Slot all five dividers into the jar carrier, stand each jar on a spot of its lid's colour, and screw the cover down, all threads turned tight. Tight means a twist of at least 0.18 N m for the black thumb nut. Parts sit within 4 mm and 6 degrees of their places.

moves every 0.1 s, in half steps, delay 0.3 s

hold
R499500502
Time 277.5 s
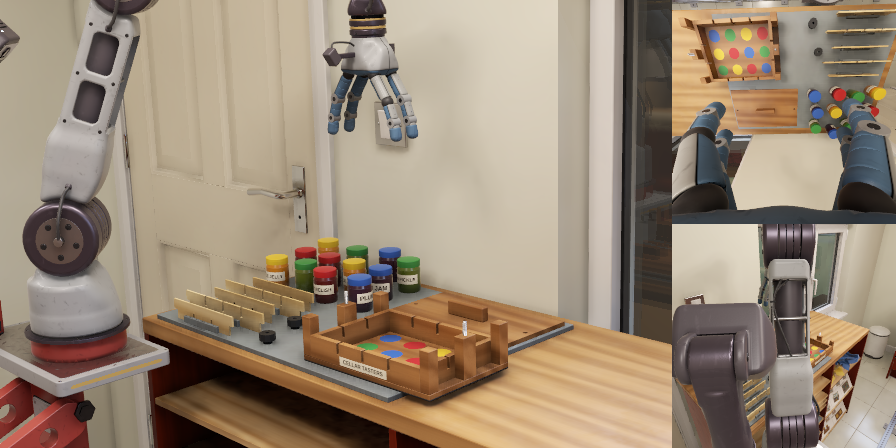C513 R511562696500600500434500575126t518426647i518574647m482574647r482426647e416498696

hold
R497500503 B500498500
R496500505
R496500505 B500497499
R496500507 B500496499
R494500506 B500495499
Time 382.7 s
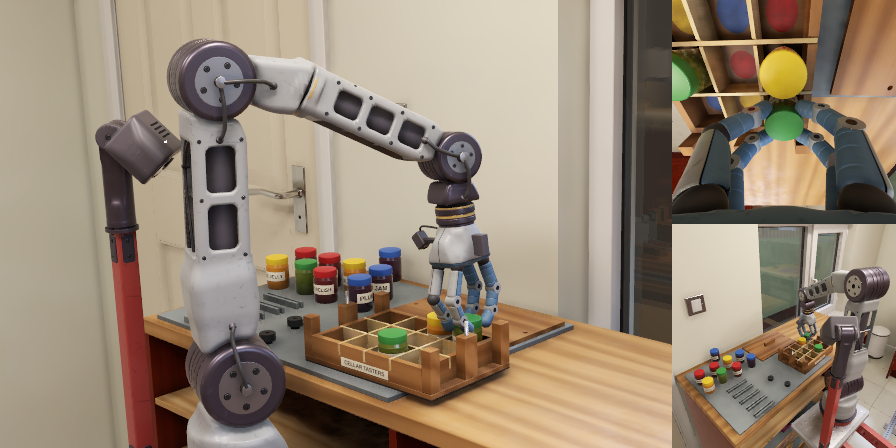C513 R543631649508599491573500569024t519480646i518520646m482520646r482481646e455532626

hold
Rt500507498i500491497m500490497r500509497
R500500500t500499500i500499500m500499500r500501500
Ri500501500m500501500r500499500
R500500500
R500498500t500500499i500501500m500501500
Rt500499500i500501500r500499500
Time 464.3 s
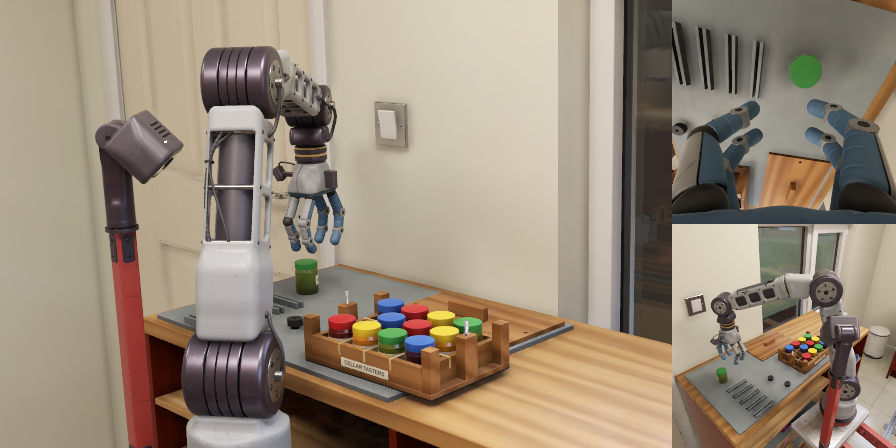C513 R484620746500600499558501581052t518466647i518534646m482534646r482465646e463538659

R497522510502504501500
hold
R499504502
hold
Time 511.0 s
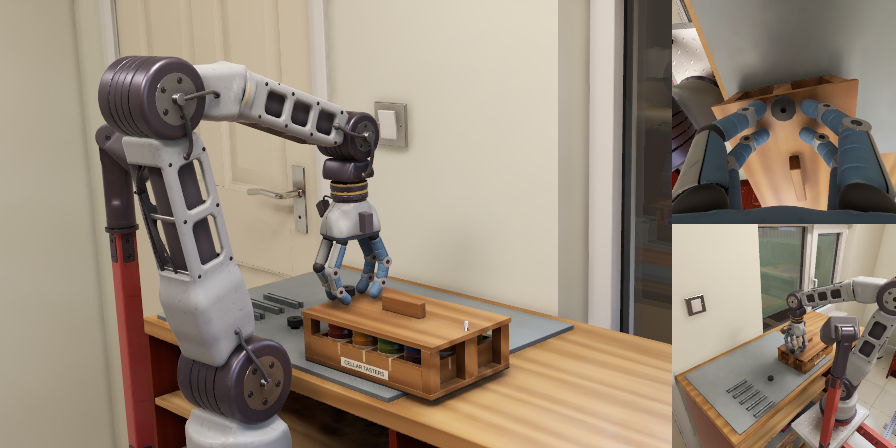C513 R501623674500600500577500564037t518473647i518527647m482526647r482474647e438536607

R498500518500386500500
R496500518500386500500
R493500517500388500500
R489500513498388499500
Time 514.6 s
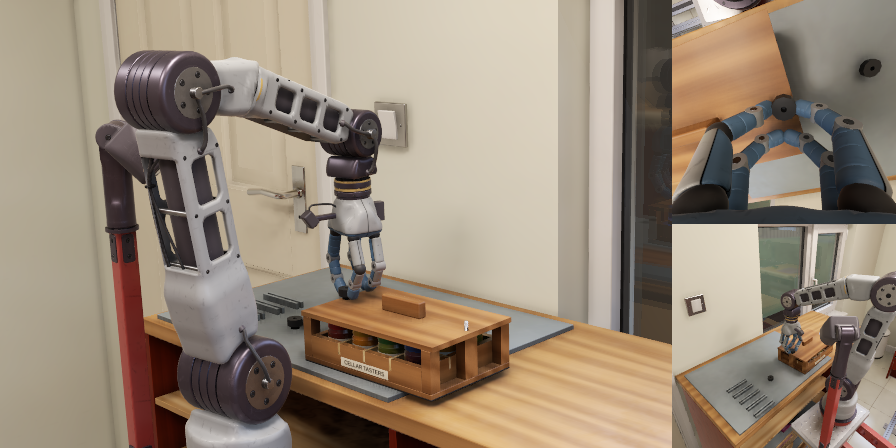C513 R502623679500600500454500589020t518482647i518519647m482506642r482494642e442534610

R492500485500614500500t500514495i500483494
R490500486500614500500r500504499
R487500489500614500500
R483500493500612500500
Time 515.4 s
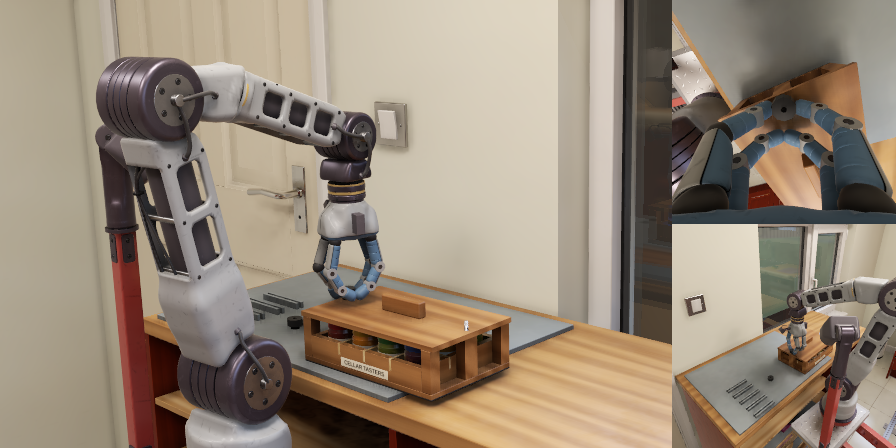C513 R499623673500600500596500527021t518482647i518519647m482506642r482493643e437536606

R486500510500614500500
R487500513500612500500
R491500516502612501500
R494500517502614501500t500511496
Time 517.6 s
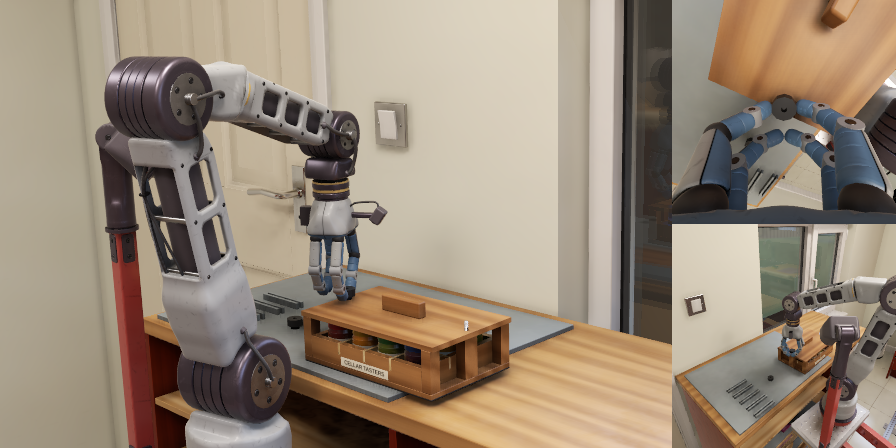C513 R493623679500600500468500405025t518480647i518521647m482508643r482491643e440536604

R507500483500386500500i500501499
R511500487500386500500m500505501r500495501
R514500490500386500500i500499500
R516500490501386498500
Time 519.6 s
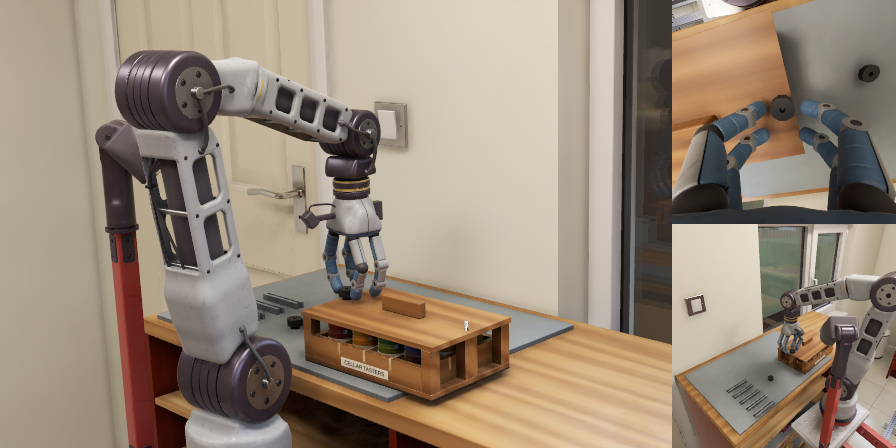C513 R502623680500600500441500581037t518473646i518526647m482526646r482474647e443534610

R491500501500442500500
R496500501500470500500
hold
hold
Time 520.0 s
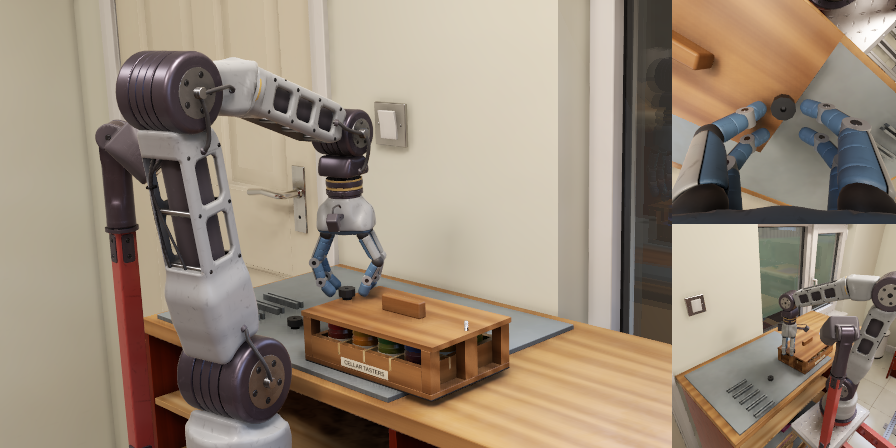C513 R499623682500600500402500517037t518473646i518526647m482526646r482474647e443535609

R500500500500500500500
hold
Rt500501500i500498500m500499500r500502500
R500500500500502500500t500504500i500494500m500495500r500506500
R500500500500504500500t500508500i500491500m500492500r500509500
R500500500500504500500t500510500i500494500m500489500r500505500
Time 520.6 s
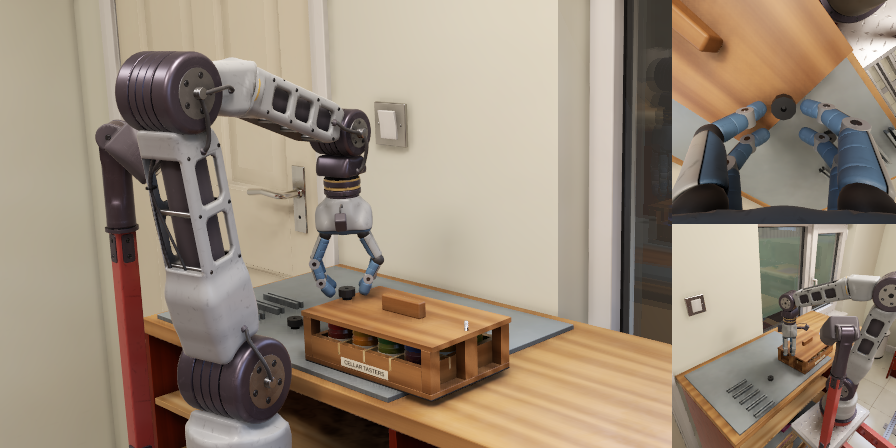C513 R498623682500600500400500504037t518473646i518526647m482526646r482474647e443535609

R500500500500504500500t500504500i500494500m500495500r500505500
R500500500500504500500t500499500i500499499m500495500r500505500
R502500501500508500500t501508497i500487495m500491496r500512496
R504502499500526500500t501518493i500475489m500479490r500522490
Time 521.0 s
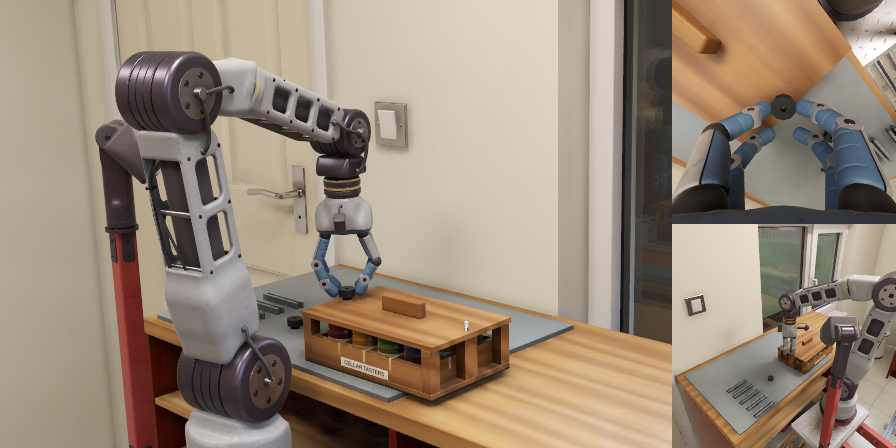C513 R498623682500600500400500506025t518480647i518520647m482519646r482481647e443535609

R509500499500548500500t500524489i500467483m500473484r500528484
R512500495500578500500m500480489r500520489
R513500492502600501500t500523490i500467484m500481490
R514500490502610501500
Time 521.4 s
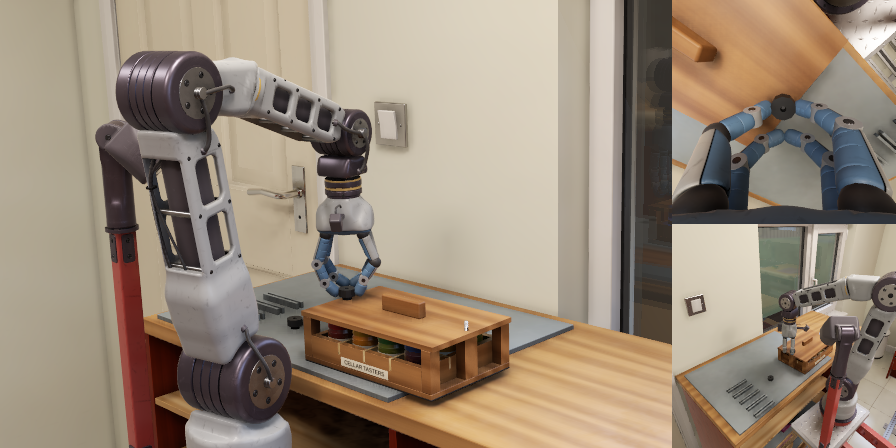C513 R499623682500600500402500520021t519481646i518518646m482506642r482494642e443535609

R511500487500612500500
R507500483500612500500
R504500482500612500500
R501500484499614502500
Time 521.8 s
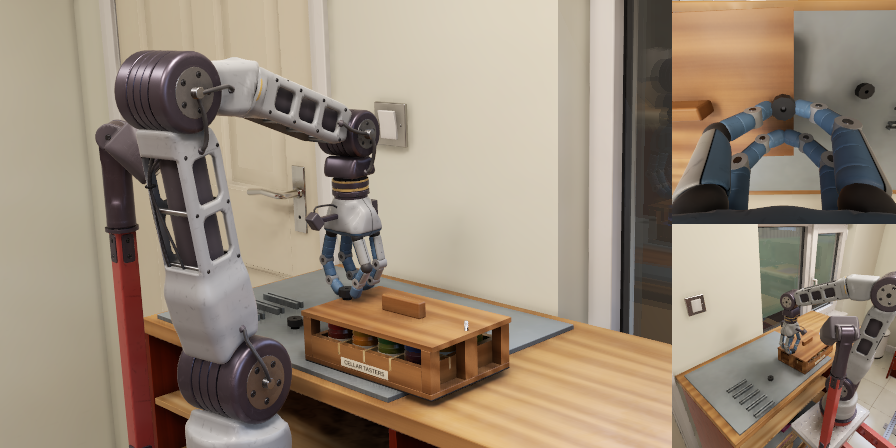C513 R502623680500600500440500580020t518482646i518518646m482505642r482495642e443534610

R497500482499614502500
R493500483500612500500
R490500486500612500500
R487500487500612500500
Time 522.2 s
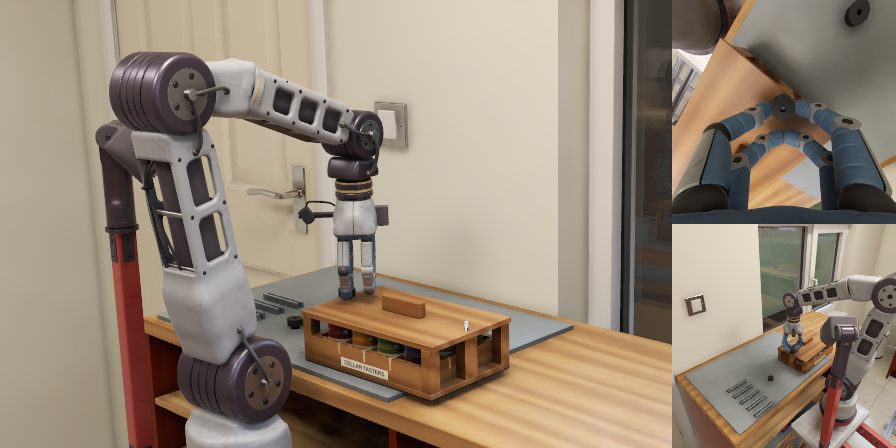C513 R503623676500600500519500598020t518481646i518517646m482505642r482495642e441535610

R484500491500612500500
R483500494500612500500
R482500498502614501500
R480500502502614501500
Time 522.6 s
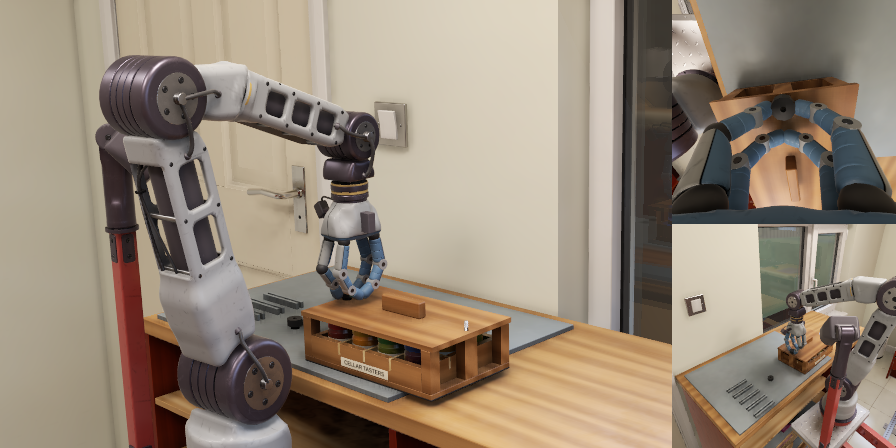C513 R501623673500600500579500561020t518482646i518518646m482505642r482495642e438536607

R482500505500610500500
R485500508500598500500
R489500509500586500500
R491500508500570500500
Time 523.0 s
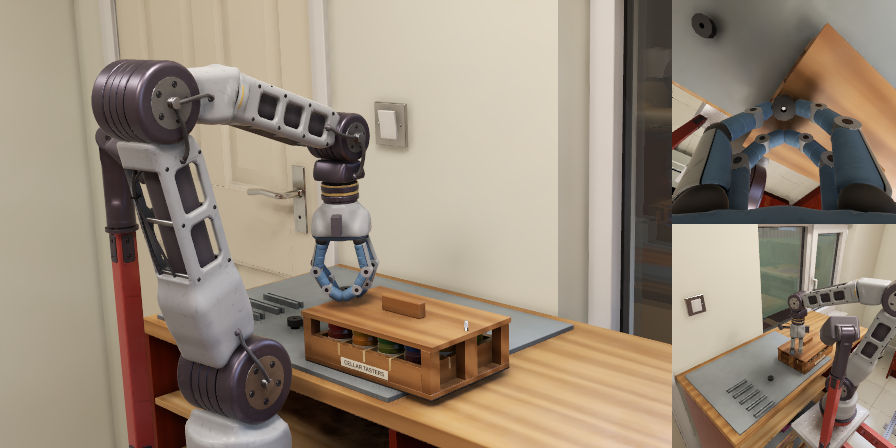C513 R497623673500600500596500472020t518482646i518518647m482505642r482495642e436537604

R494500506500554500500
R496500505502534501500t502521491i500468484m500483491r500518490
R497500503502518501500
R501500498500492500500
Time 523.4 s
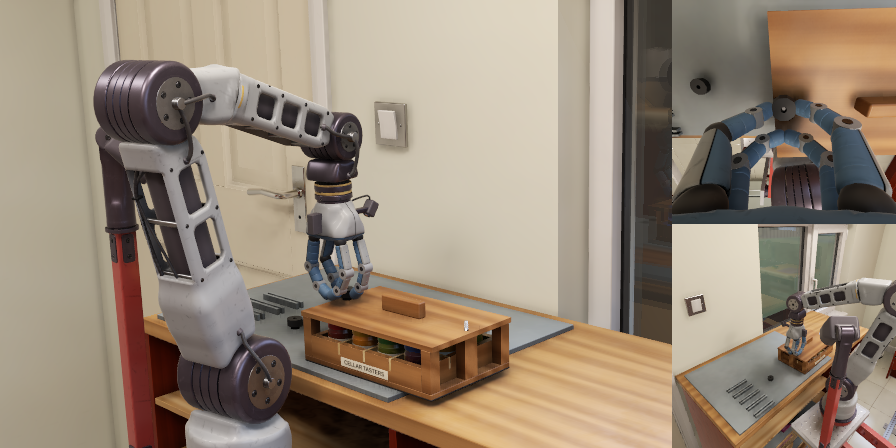C513 R494623674500600500565499424019t517483646i518518647m482505642r482495642e437537602

R501500498498488499500
hold
hold
hold
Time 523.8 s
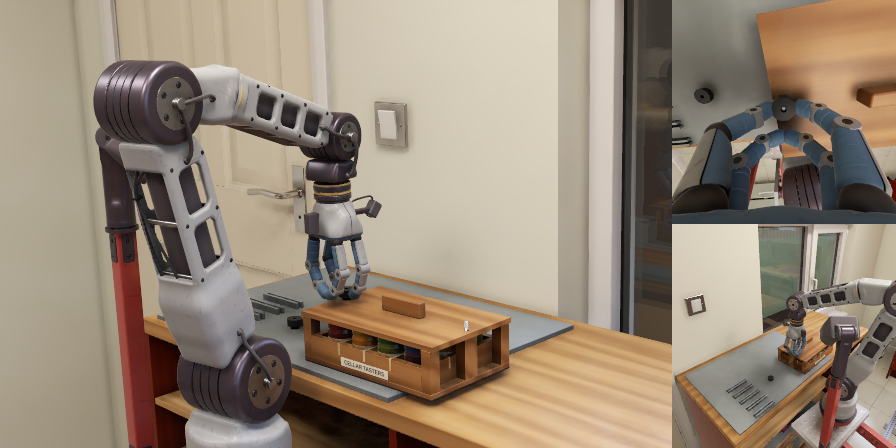C513 R494623674500600500561500421019t517482646i518518647m482505642r482495642e437537602

Rt501512495i500481493m500490495r500510495
R500498500t500501500i500498500m500499500r500501500
Rt500499500i500501500m500501500r500499500
R500498500
Rt500500499i500500499m500500499r500500499
R500498500t500499500m500501500r500499500
Rt500496499i500503499m500504500r500496500
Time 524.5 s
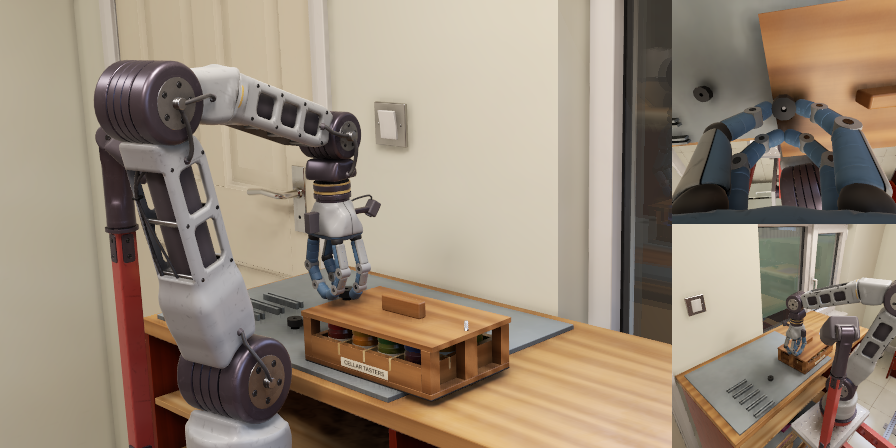C513 R494623674500600499561499421024t517481647i518520647m482507643r482493643e437537602

R499494502500498500500t501491500i500508499m500514502r500486502
R496476507500490500500t501489500i500510499m500519503r500481503
R489460515500478500500t501489500i500511500m500520503r500480503
R479468533500454500500t500492500i500508500m500516502r500485502
R468488548500430500500t500496500r500490501
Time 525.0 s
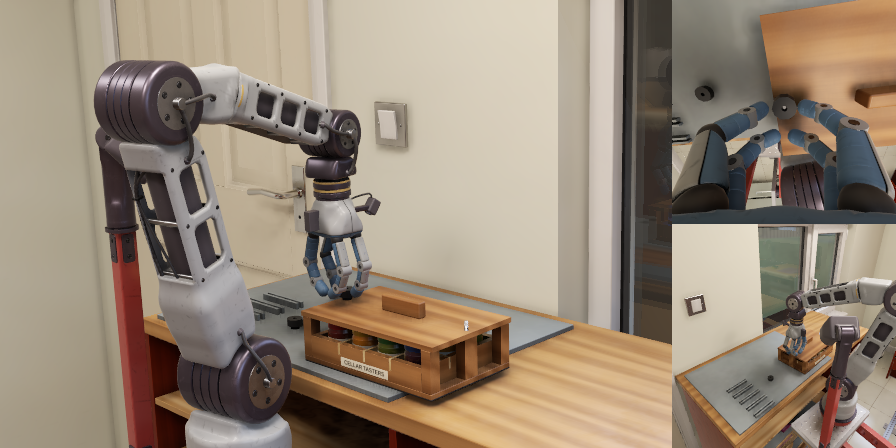C513 R494622675500600499562499422035t518474646i518525646m482515644r482485644e437537602

R463510557499418502500m500505501
R460524559501416503500
R461536561501416503500
R461544557502418501500
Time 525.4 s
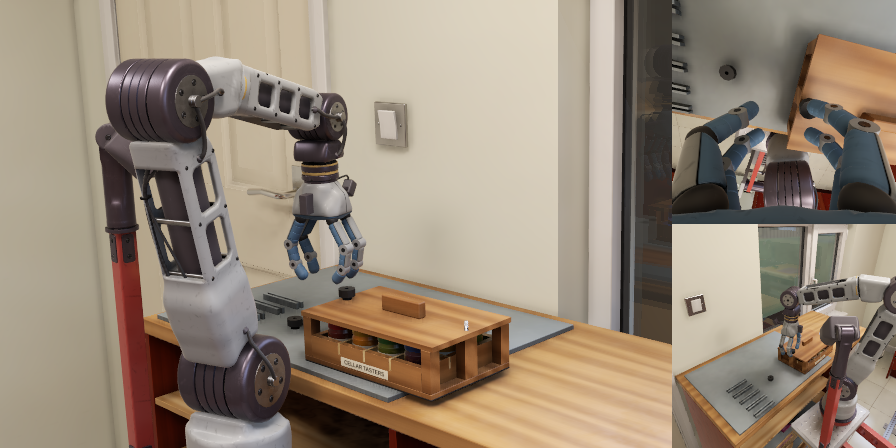C513 R489617683501600500587499451054t518465646i518534646m482533646r482467646e441536601

R466554552502428501500
R472560541502440501500
R481558527499460502500
R489548515501478503500
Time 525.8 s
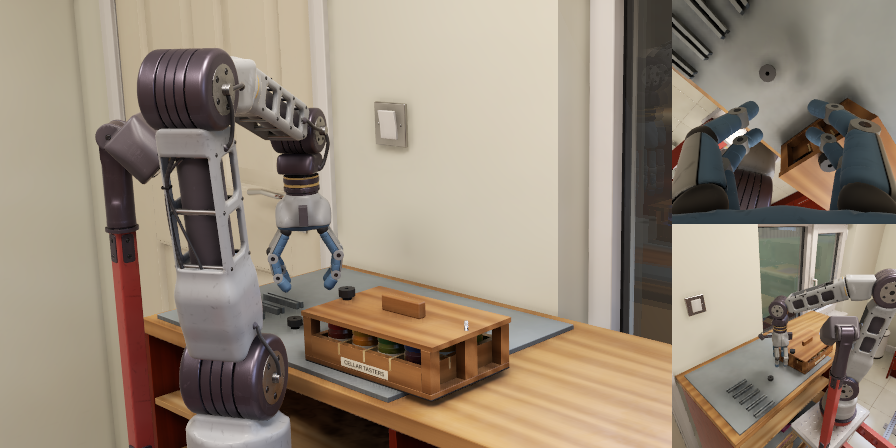C513 R480625695501600500599499511054t518465646i518535646m482535647r482465647e449534609

R496534507502490501500
R499522502
hold
hold
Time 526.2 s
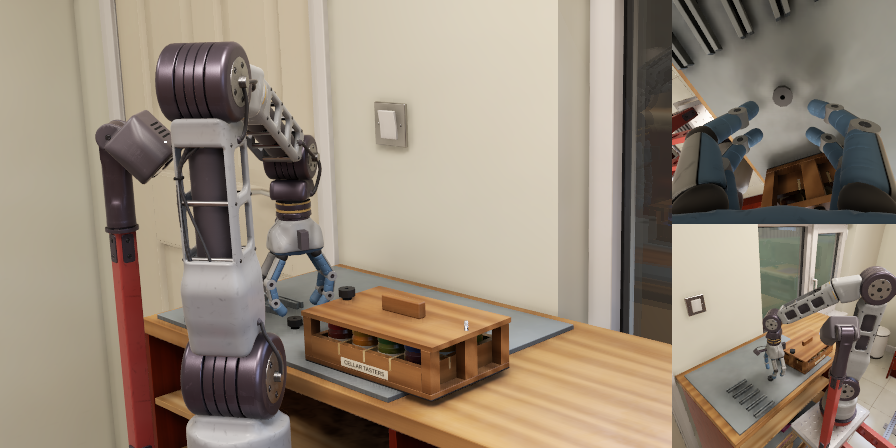C513 R477636701500600500593500536054t518465646i518535646m482535647r482465647e454533618

hold
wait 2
R499512502t500503500i500497500m500496500r500503500
R497522503500498500500t500506500i500494500m500493500r500507500
R497526503t500509500i500490500m500490500r500510500
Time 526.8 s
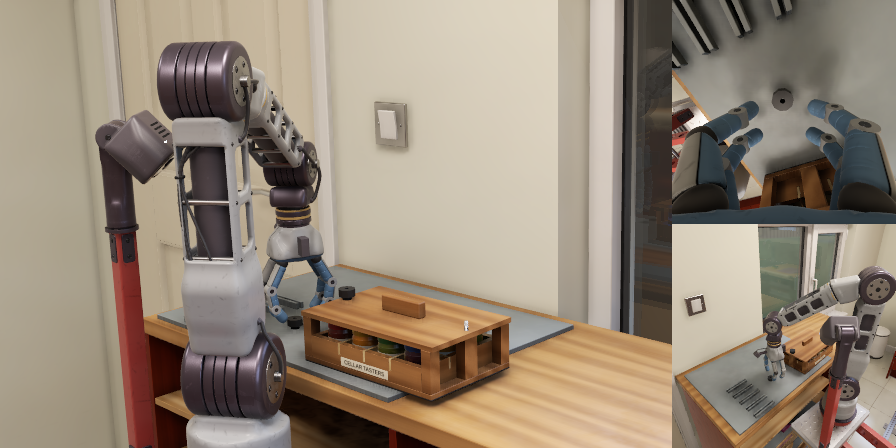C513 R477638701500600500593500537054t518465646i518535646m482535647r482465647e454533619

R500522500t500511500i500489500m500489500r500511500
R500516500t500511500i500489500m500488500r500512500
R500508500t500511500i500489500m500493500r500511500
Rt500504500i500496500m500494500r500505500
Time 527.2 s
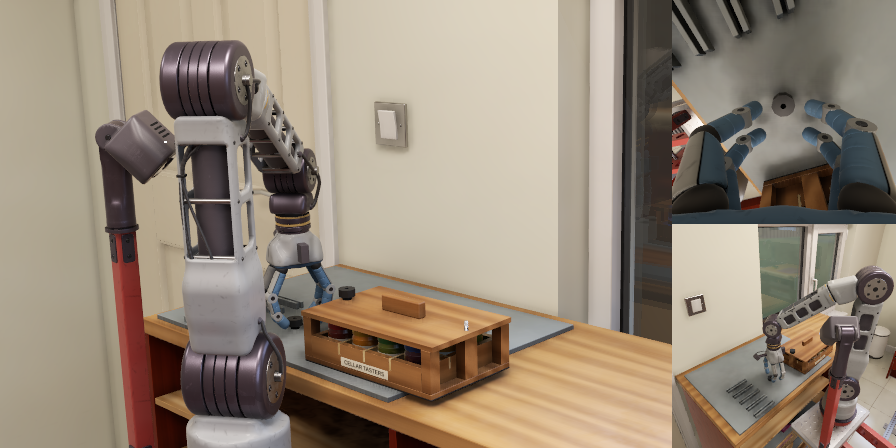C513 R476641701500600500593500537046t518469646i518531646m482530647r482469647e455533621

R500502500t501500500i500499500m500498500
Rt500505498i500492497m500491497r500507497
Rt500511496i500484494m500485494r500514494
Rt500514495i500481492m500482492r500517492
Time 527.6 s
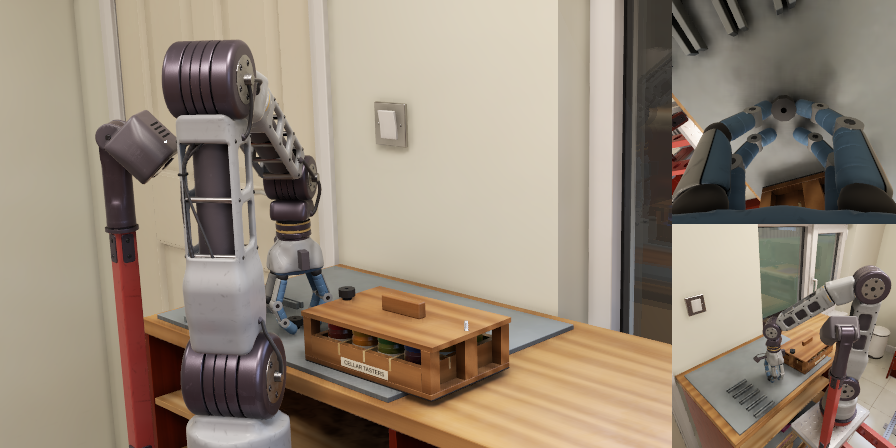C513 R476644701500600500593500537023t518481647i518520647m482518647r482483647e455532622

Rt500513495m500488495r500512495
Rt500514494i500480492m500491496r500509496
Rt500514495i500480493r500509497
R500496500
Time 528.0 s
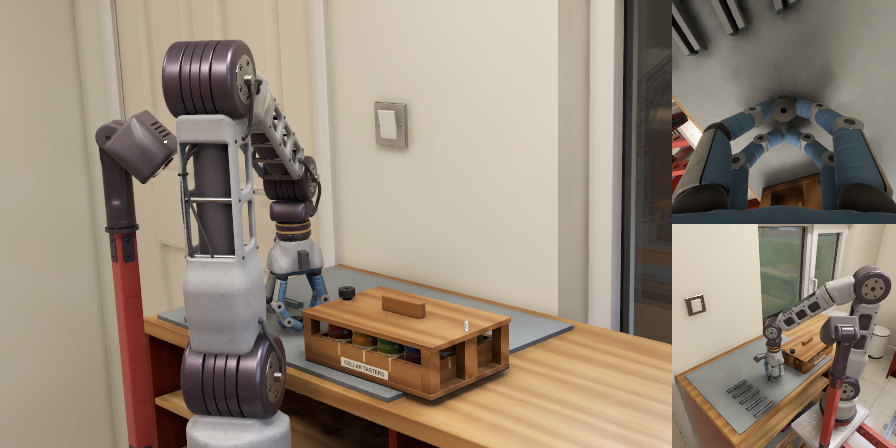C513 R476644701500600500593500537021t519482646i518519646m482507643r482492643e455532622

R500482500
R500462500
R506434496500494500500
R515414486500484500500
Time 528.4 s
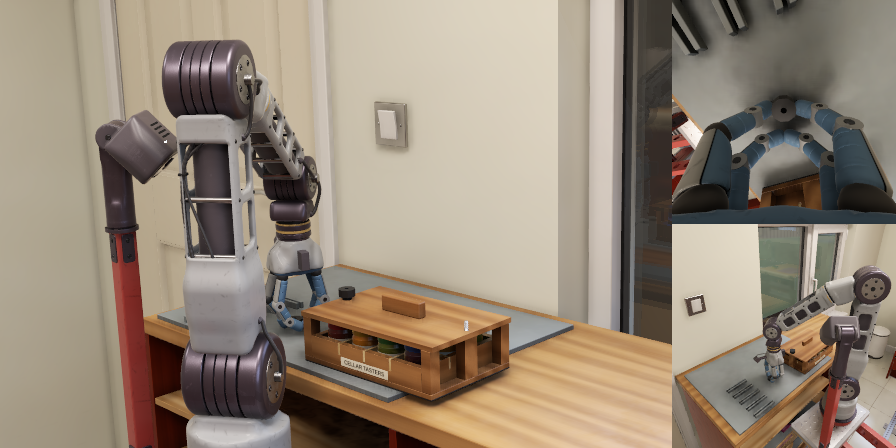C513 R476644701500600500593500537020t519482646i518518646m482506643r482494643e455532622

R536416467500462500500
R554432450498438499500
R566448439498424499500
R571462435498418499500
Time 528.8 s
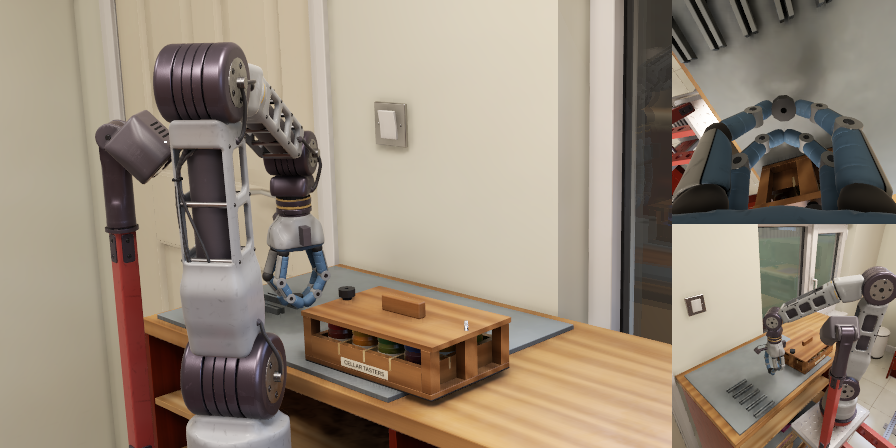C513 R478631700500600501591500542020t519482646i518518646m482506643r482494643e453533615

R574472434498416499500
R572478433499416497500
R572482433499418497500
R572484433499418497500
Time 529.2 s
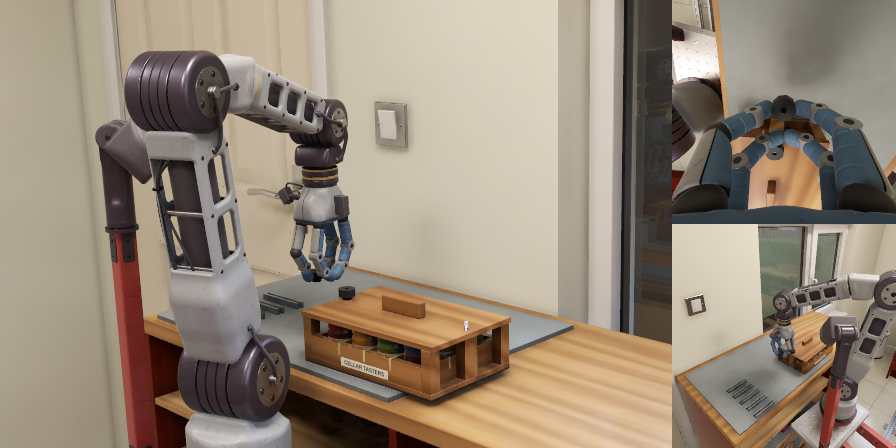C513 R491619688499600501558500582020t519482646i518518646m482506643r482494643e445535607

R574486434497416497500
R574486434497416497500
R574486434498416499500
R575484432498416499500
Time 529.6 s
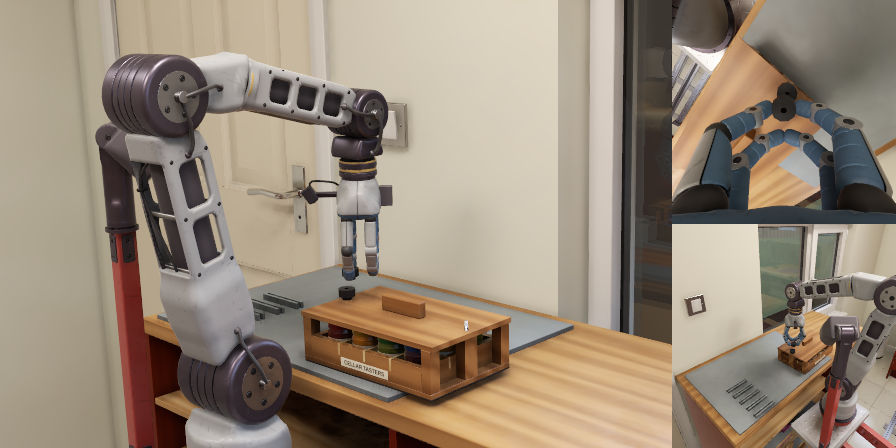C513 R506614674499600501501499600020t519482646i518518646m482506643r482494643e438535609

R577486432497414497500
R577490432497412497500
R571498435498418499500
R566508439498426499500
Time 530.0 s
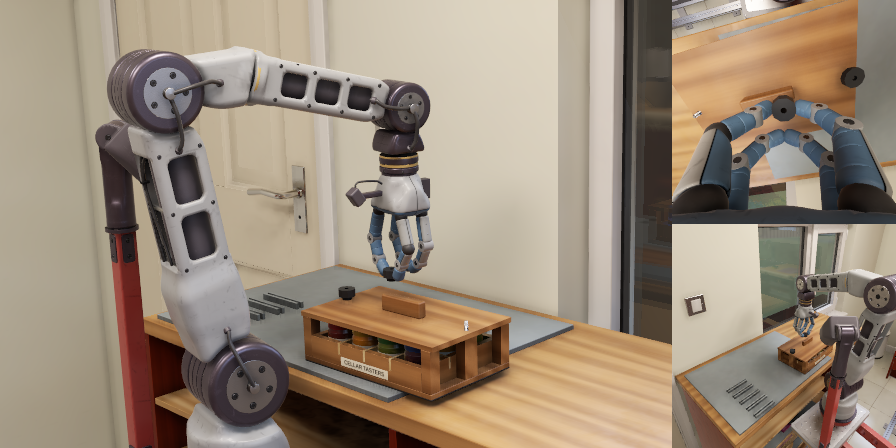C513 R520611661499600501449498586020t519482646i518518646m482506643r482494643e438534617

R553520452499440497500
R538530466499458497500
R521532480498476499500
R509524492498490499500
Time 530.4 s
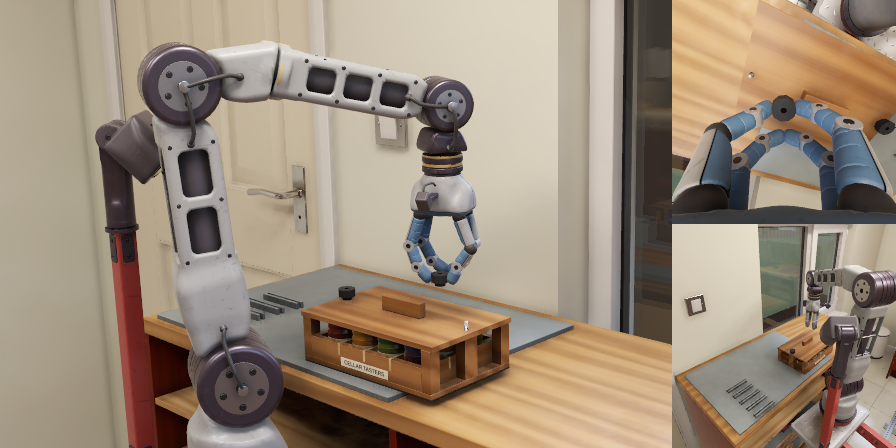C513 R536610645499600501406499535020t519482646i518518646m482506643r482494643e445533624

R503512499
hold
R500502500
hold
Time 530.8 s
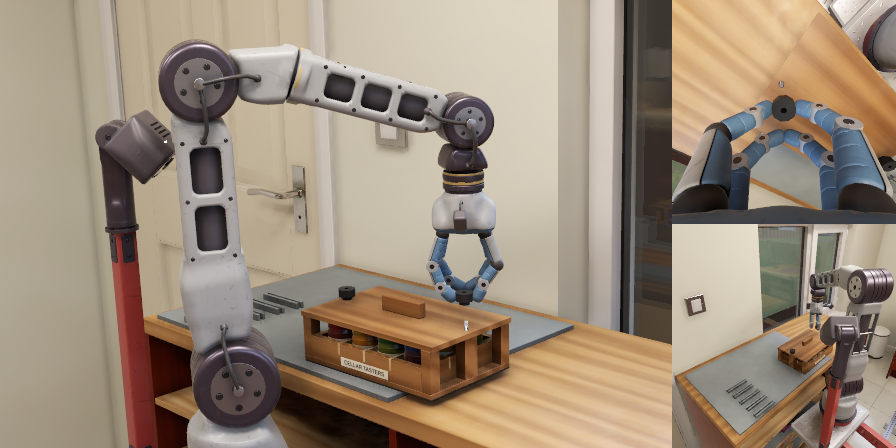C513 R542615640499600500401499515020t519482646i518518646m482506643r482494643e450533625

hold
R500506485i501480492
R500512475
R499516477i501480492
R500516487i501480492
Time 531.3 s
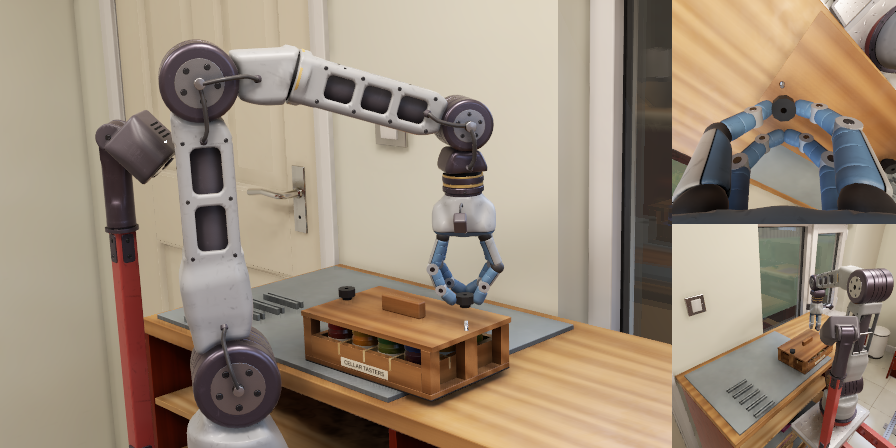C513 R542616640500600500401500515020t519482646i518518646m482506643r482494643e450533625

R499510496i501480492
Ri501480492
R500500500i501480492
Ri501480492
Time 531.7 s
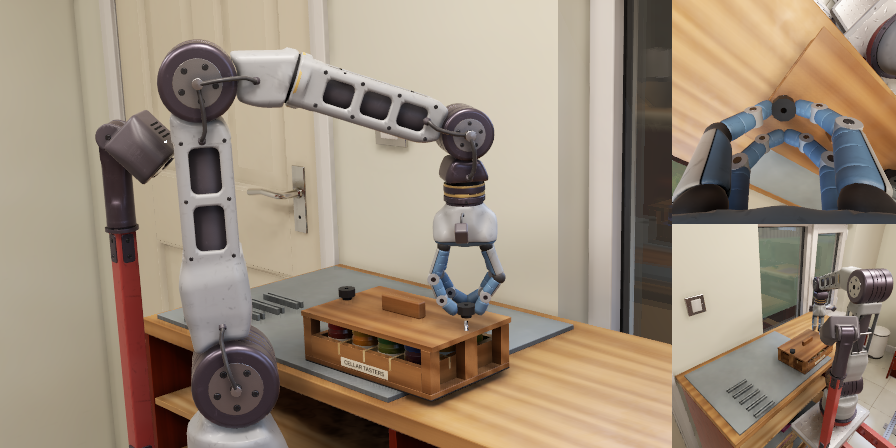C513 R542619636500600500401500515020t519482646i518518646m482506643r482494643e450533626

Ri502480492
R500504500i502480492
R500510500500498500500i502480492
R500512500i502480492
R500512500i502480492
R500510500i502480492
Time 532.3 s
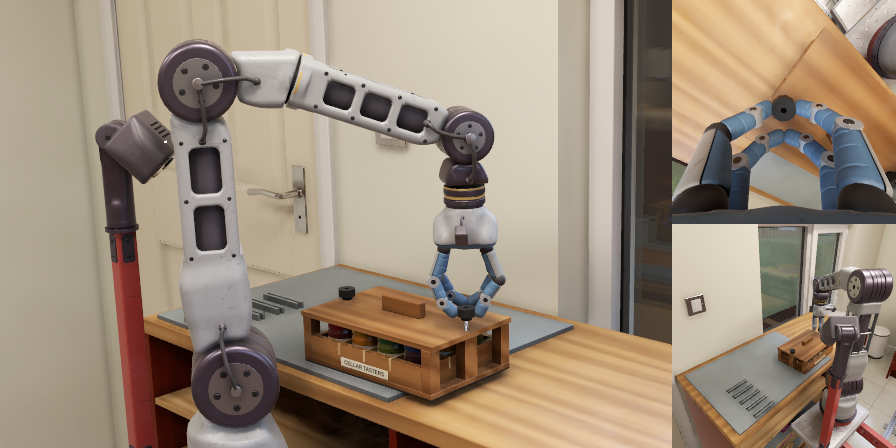C513 R542620636500600500401500515020t519482646i518518646m482506643r482494643e451533626

R500510500i502480492
Ri502480492
Ri502480492
Ri502480492
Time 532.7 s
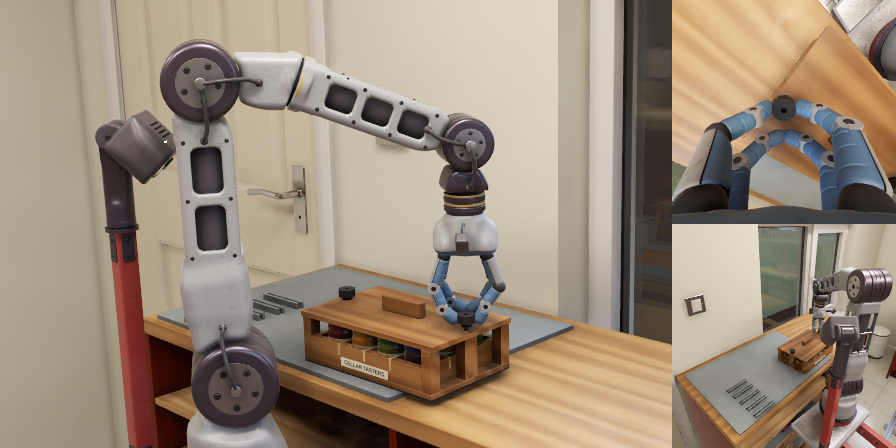C513 R542622636500600500401500514020t519482646i518518646m482506643r482494643e451532626

Ri502480492
R502502501500504500500i502479492r500509496
R504502499500520500500t499514494i502479491m500490495
R507504498500542500500i502479491
R512504495500572500500i502479491
R515502492501598498500t500515494i502478491r500510495
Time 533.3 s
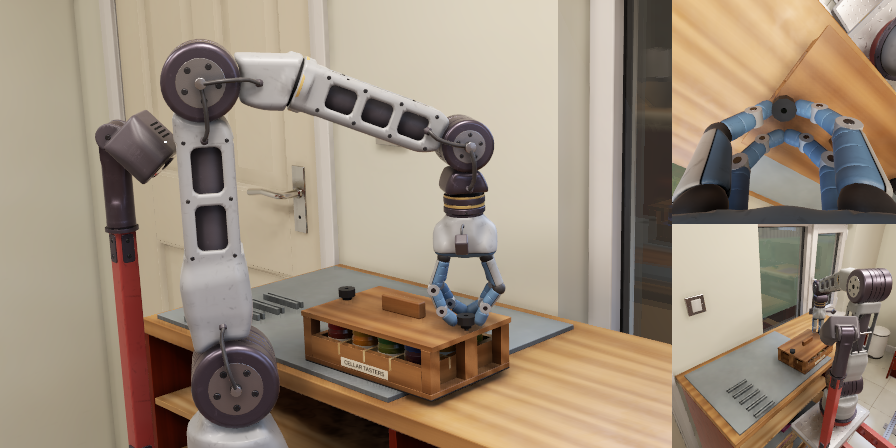C513 R542623636500600500401500515020t519482646i518518646m482506643r482494643e452532626

R514502488501612498500i502477491m500489495r500511495
R513502485501616498500t501515494i502477490m500488494r500511494
R509502484502616501500i502476490
R506502481502616501500i502476490
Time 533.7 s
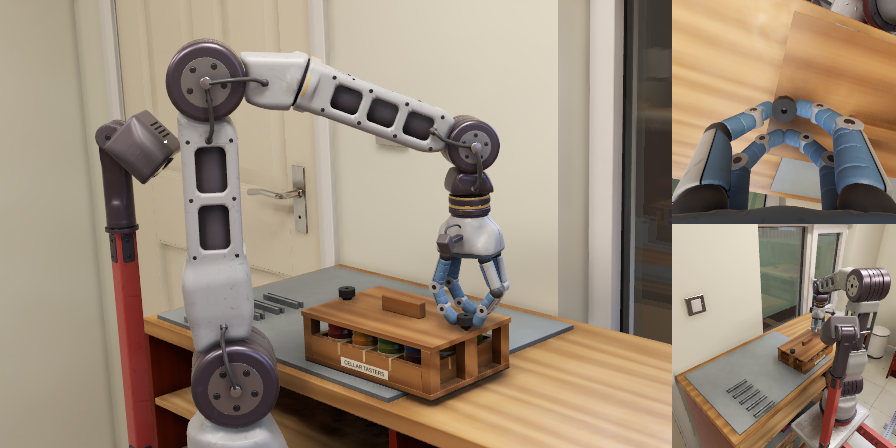C513 R544623635500600500420500560020t518483646i518519646m482506643r482494643e453532626

R502502480500616500500i502476490
R498502480498614499500i502476491
R493502483500614500500i502476491
R490502484501616498500i502476490
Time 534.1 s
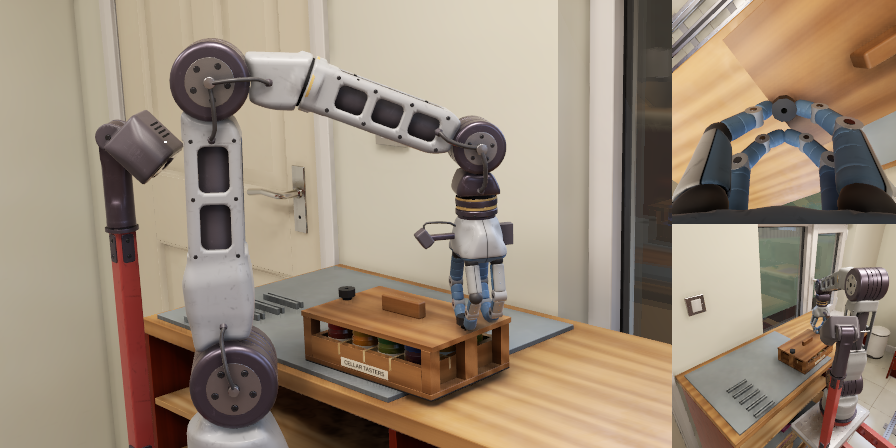C513 R545623632500600500481500598020t518483646i518519646m482506643r482495642e455532626

R488502486500616500500i502476490
R485502489500616500500i502476490
R482502492500616500500i502476490
R482502496498614499500i502477490
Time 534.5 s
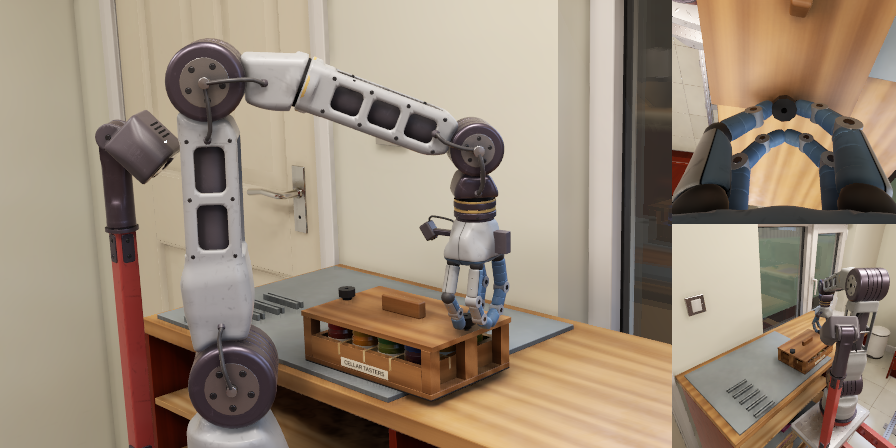C513 R544623629500600501560500580020t519483646i518519646m482506643r482495642e453532626

R481504500500614500500i502477490
R482502505500614500500i502477490
R483502507500616500500i502477491
R486502510499614502500i502477490
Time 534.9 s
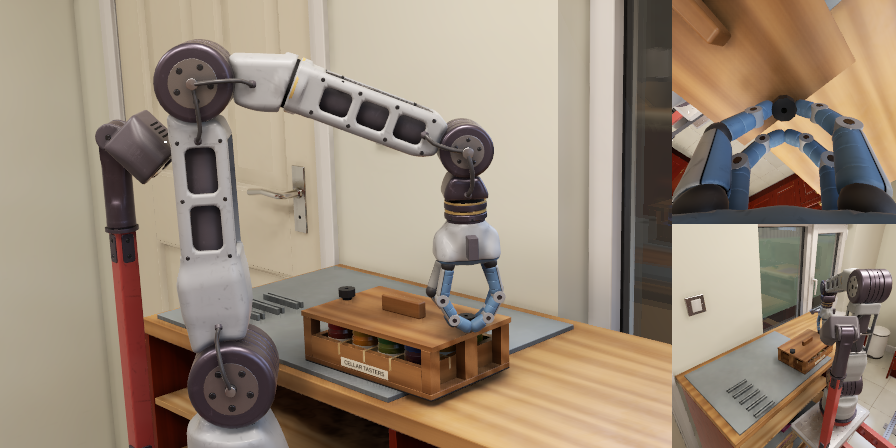C513 R541623627500600501600500508020t519483646i518518646m482506643r482495642e450533626

R489502513500614500500i502477490
R491502516500614500500i502477490
R494502517500614500500t500516493i502477490
R498502518502614501500i502477490
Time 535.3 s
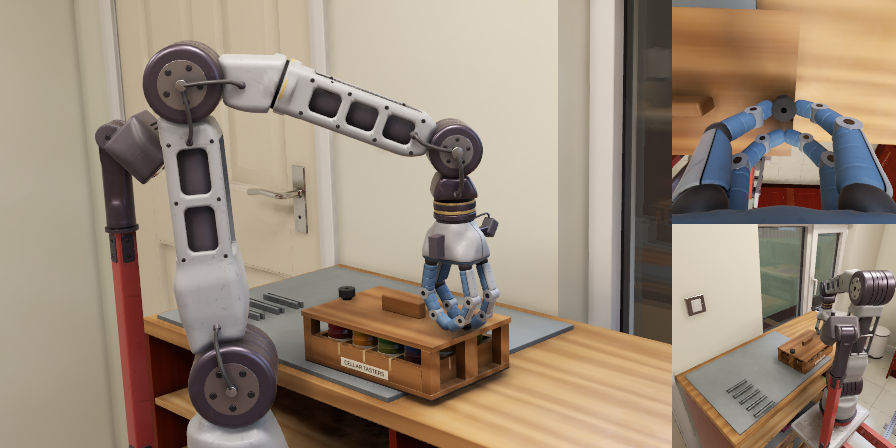C513 R537623629500600500565500424020t519482646i518518646m482506643r482495642e446533626

R503502518502614501500i502477490
R507502517500614500500i502477491
R510502514500614500500i502477491
R513502513502610501500i502477491
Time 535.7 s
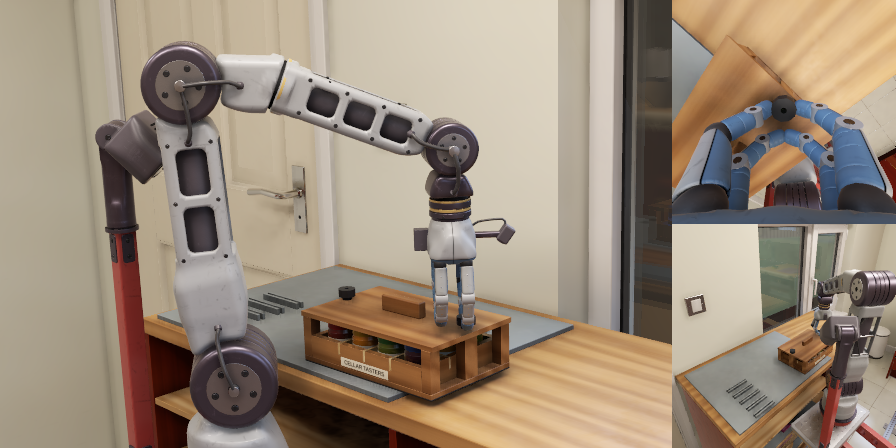C513 R536623632500600500486500401020t519482646i518518646m482506643r482495642e445533625

R512502508502588501500i502477491
R509502505500560500500t500516494i502477491
R506502502500530500500i502477491
R502502501i502477491
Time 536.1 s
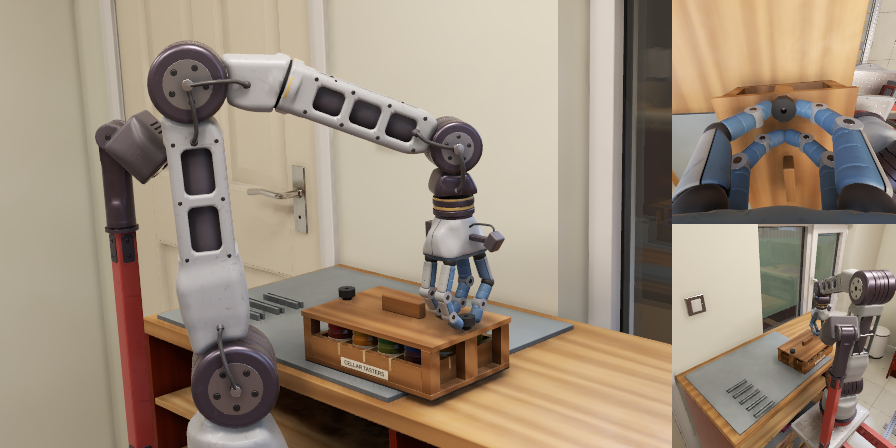C513 R538623635501600500424500435020t518482646i518518646m482506643r482495642e448533625

Ri502477490
Ri502477490
Rt500512495i502482493m500491496r500508496
Rt500504499i501494499m500497499r500503499
